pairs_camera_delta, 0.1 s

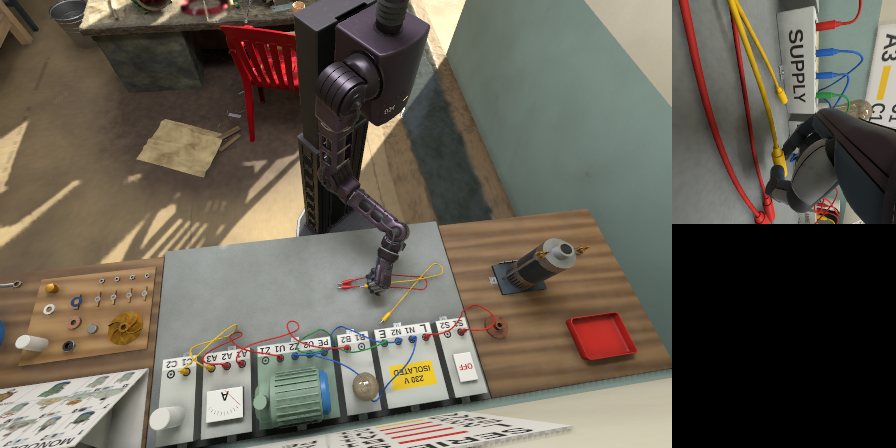R 99 199 1027, -66 53 54, 24 82 -51, 3, tips 16 25 92, 16 45 92, 5 37 54, -8 34 49, -18 33 44. Base. Camera 1026, 3 -45 -89

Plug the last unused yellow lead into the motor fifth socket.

position x=-21 y=-32 z=+17 rotation rx=+2.0 ry=+0.8 rz=+3.6 grip=-3 thumb thumb_x=+0 thumb_y=+19 thumb_z=-14 index index_x=+5 index_y=-21 index_z=-19 middle middle_x=+0 middle_y=+1 middle_z=-1 ring ring_x=+0 ring_y=+1 ring_z=-1 little little_x=+0 little_y=+1 little_z=-1 | base forward=+0 left=+0 turn_left=+0.0
